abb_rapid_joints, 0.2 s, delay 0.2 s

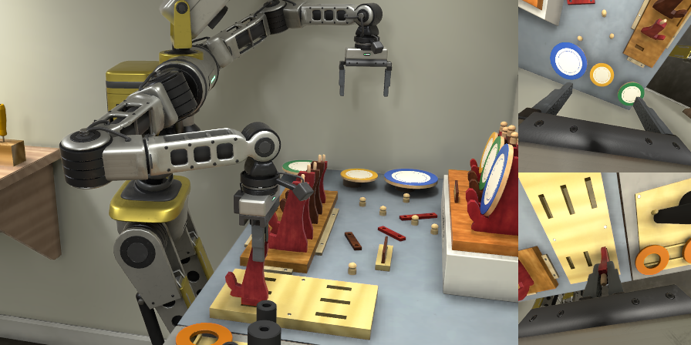R joints 114 112 -114 128 -98 93 29, 247 -441 132, 0 0 -100, -21 -98 0, 11. L joints 121 44 -114 81 -68 92 122, 500 280 292, 0 0 -100, -100 0 0, 110. Torso joints 438. Base. Camera 296 -1525 640, -5 95 -31, 100 5 0
T_ROB_R: MoveAbsJ [113.6,112.4,-114.2,127.6,-98.4,93.4,28.6], vmax, fine, tool0;
T_ROB_R: g_MoveTo 11.1;
T_ROB_L: MoveAbsJ [121.2,44.2,-114.3,80.6,-68.2,92.3,122.0], vmax, fine, tool0;
T_ROB_L: g_MoveTo 110.0;
Set_torso [437.9];
Set_base [0.0,0.0,0.0];

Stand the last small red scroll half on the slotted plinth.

T_ROB_R: MoveAbsJ [116.0,103.7,-106.4,133.7,-88.3,100.5,42.9], vmax, fine, tool0;
T_ROB_R: g_MoveTo 0.4;
Set_base [-0.2,0.0,0.0];
